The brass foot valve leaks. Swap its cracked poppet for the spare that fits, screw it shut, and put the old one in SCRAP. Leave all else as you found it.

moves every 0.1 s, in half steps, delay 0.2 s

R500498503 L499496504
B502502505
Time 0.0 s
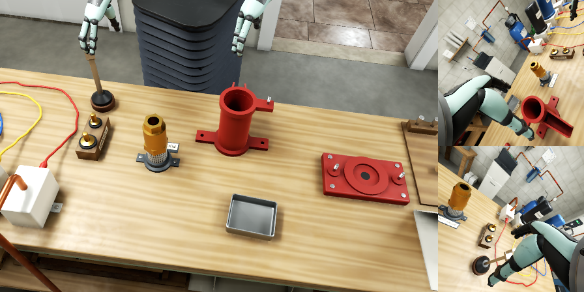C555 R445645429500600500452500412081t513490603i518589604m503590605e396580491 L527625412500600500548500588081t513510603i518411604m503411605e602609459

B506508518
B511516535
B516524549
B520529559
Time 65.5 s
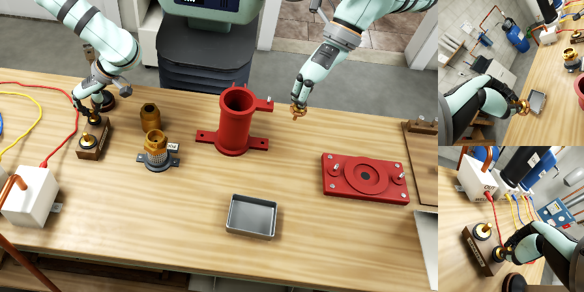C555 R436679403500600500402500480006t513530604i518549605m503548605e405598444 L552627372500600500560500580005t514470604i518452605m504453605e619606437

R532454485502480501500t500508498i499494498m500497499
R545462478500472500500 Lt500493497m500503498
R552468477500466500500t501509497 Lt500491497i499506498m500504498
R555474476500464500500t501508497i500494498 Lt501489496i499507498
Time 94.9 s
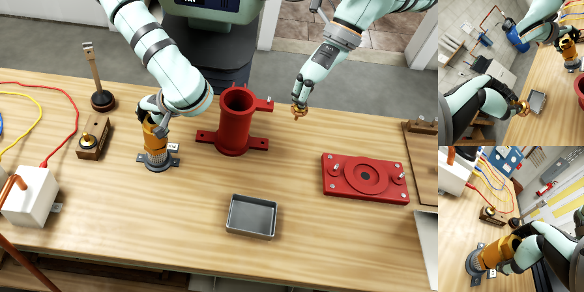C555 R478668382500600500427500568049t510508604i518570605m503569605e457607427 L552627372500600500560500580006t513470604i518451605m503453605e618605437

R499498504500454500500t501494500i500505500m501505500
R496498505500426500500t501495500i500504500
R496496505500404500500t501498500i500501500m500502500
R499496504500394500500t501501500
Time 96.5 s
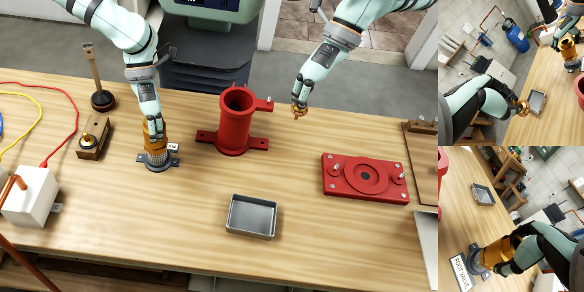C555 R478668383499600500539500408052t513507604i518571605m503571605e408600441 L551627372500600500560500580006t513470604i518451605m503453605e619605437

R499498502501526498500t500505500i500501500m501500500
R500498503501562498500t500506500i500496500m500498500
R500498503500586500500t502519498i499488499m500494499
R500498503500594500500t504530493i499479497m500489498
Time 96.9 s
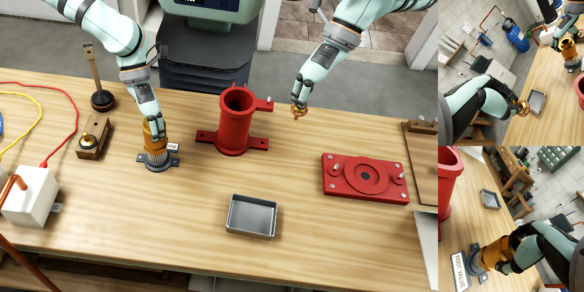C555 R477668383500600500527500404048t511510604i518571605m504570606e409599440 L551627372500600500560500580006t513470604i518451605m503453605e619605437

R500496500500596500500t505533491i499477496m500488497
R500498500499598502500t505534490i499476495m500486497
R499498502499598502500
R499496502499598502500m501488497
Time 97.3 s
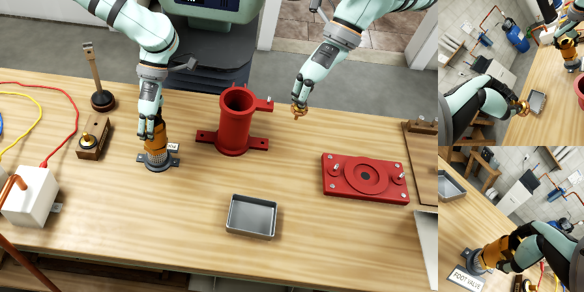C555 R477668383501600500458500409044t511511605i518568606m503567605e424595435 L552627372500600500560500580006t513470604i518451605m503453605e618605437

R499496502500598500500t505531492i499479496m501489498
R499498502500596500500t504527494i499482497m501491498
R499498502500598500500t504523495i499485497m500492498
R497498500500598503500t504520496i499487498m500493498
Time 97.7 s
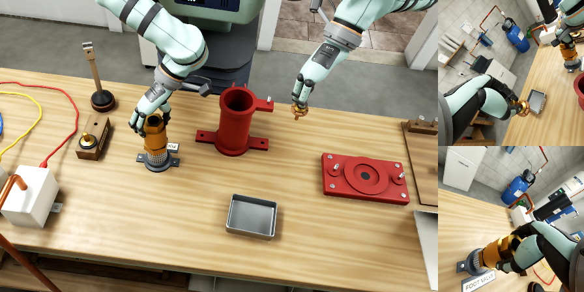C555 R478668383501600500405501469044t512511605i518568606m503567605e441596431 L552627372500600500560500580006t513470604i518451605m503453605e618605437

R499498502502596501500t504518497i499489499m500495499
R499496502500596500500t504519497
R499496502499594502500t503517498i500490499
R497496503499580502500t501505500i500496500m500498500
